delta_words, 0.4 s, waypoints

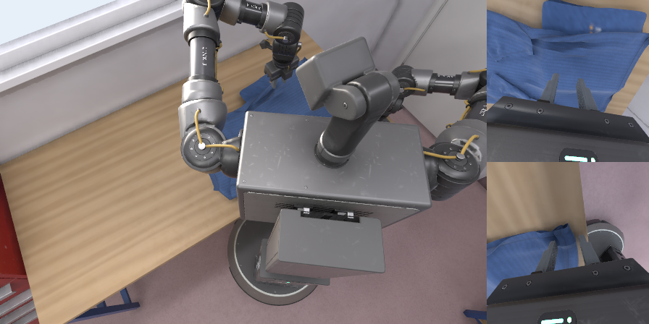R 471 988 586, -4 100 5, 52 7 -85, 42. L 117 818 692, 1 99 12, 86 -7 50, 35. Base. Camera 1021, -2 91 41, 100 2 0

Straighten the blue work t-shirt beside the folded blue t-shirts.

R right 1 down 19 away 2 tipnear 1 L right 0 B500500500
